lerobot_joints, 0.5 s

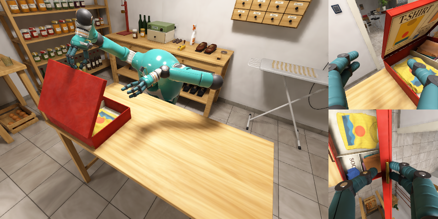R joints 152 47 -72 57 89 -104 43, 638 -114 363, 45 -2 -89, 89 0 45, 22, tips 0 -20 145, 12 19 147, -12 19 147. L joints 112 96 -56 131 -130 45 -41, 587 165 281, 88 -41 -23, -47 -84 -28, 96, tips 0 57 145, 12 -56 147, -12 -56 147. Torso joints 330. Base. Camera 1081 647 714, -69 -36 -63, -50 86 5
{"right_j1.pos": 151.9, "right_j2.pos": 47.0, "right_j3.pos": -72.0, "right_j4.pos": 56.9, "right_j5.pos": 88.7, "right_j6.pos": -104.4, "right_j7.pos": 42.8, "right_grip.pos": 18, "right_thumb_x.pos": 0.0, "right_thumb_y.pos": -19.9, "right_thumb_z.pos": 145.4, "right_index_x.pos": 11.5, "right_index_y.pos": 19.5, "right_index_z.pos": 146.6, "right_middle_x.pos": -11.5, "right_middle_y.pos": 19.2, "right_middle_z.pos": 146.7, "left_j1.pos": 111.8, "left_j2.pos": 95.8, "left_j3.pos": -56.1, "left_j4.pos": 131.2, "left_j5.pos": -129.8, "left_j6.pos": 45.0, "left_j7.pos": -41.3, "left_grip.pos": 76, "left_thumb_x.pos": 0.0, "left_thumb_y.pos": 56.9, "left_thumb_z.pos": 145.3, "left_index_x.pos": 11.5, "left_index_y.pos": -55.8, "left_index_z.pos": 146.6, "left_middle_x.pos": -11.5, "left_middle_y.pos": -55.6, "left_middle_z.pos": 146.6, "t1.pos": 330.4, "forward.pos": 0.0, "left.pos": 0.0, "turn_left.pos": 0.0}

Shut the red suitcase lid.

{"right_j1.pos": 150.5, "right_j2.pos": 50.0, "right_j3.pos": -71.3, "right_j4.pos": 64.5, "right_j5.pos": 89.1, "right_j6.pos": -104.2, "right_j7.pos": 47.2, "right_grip.pos": 17, "right_thumb_x.pos": 0.0, "right_thumb_y.pos": -20.1, "right_thumb_z.pos": 145.4, "right_index_x.pos": 11.5, "right_index_y.pos": 17.8, "right_index_z.pos": 145.7, "right_middle_x.pos": -11.5, "right_middle_y.pos": 17.9, "right_middle_z.pos": 146.3, "left_j1.pos": 112.4, "left_j2.pos": 101.5, "left_j3.pos": -55.8, "left_j4.pos": 131.1, "left_j5.pos": -119.5, "left_j6.pos": 43.6, "left_j7.pos": -47.5, "left_grip.pos": 76, "left_thumb_x.pos": 0.0, "left_thumb_y.pos": 57.3, "left_thumb_z.pos": 145.0, "left_index_x.pos": 11.5, "left_index_y.pos": -56.1, "left_index_z.pos": 146.7, "left_middle_x.pos": -11.5, "left_middle_y.pos": -55.6, "left_middle_z.pos": 146.6, "t1.pos": 330.4, "forward.pos": 0.1, "left.pos": 0.0, "turn_left.pos": 0.0}
